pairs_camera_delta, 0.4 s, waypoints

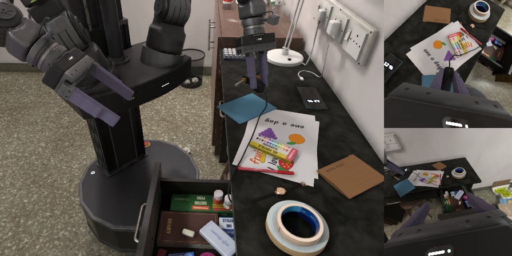R -154 -49 608, 78 56 29, -6 52 -85, 110. L 206 -136 872, 14 97 21, -95 19 -26, 26. Camera 676, 0 -79 -61

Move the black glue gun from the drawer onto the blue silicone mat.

R: position x=+0 y=+0 z=+0 | L: position x=-11 y=+50 z=+63 rotation rx=+0.6 ry=-2.1 rz=-1.5 grip=-26
